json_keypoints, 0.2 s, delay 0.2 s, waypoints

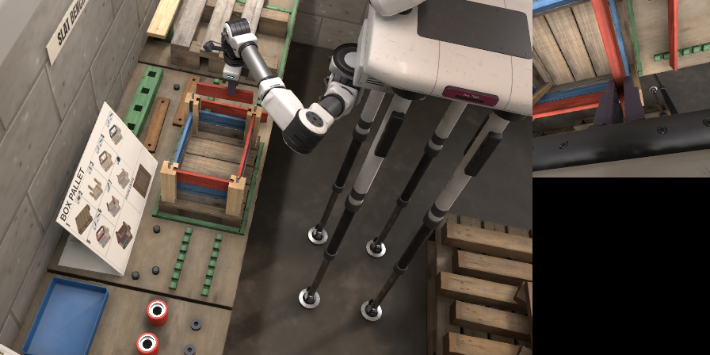R 577 43 297, 0 0 -100, 0 -100 0, 9. Base. Camera 413 1268 1583, 0 -59 -81, -98 -17 12
{"arm": {"points": [577.8, 42.5, 417.0, 577.3, 57.4, 297.1, 577.4, 28.5, 297.0]}, "base": [0.0, 0.0, 0.000]}

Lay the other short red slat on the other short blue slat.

{"arm": {"points": [578.5, 38.5, 416.5, 577.5, 48.7, 296.6, 577.5, 28.7, 296.5]}, "base": [0.0, -0.2, 0.000]}
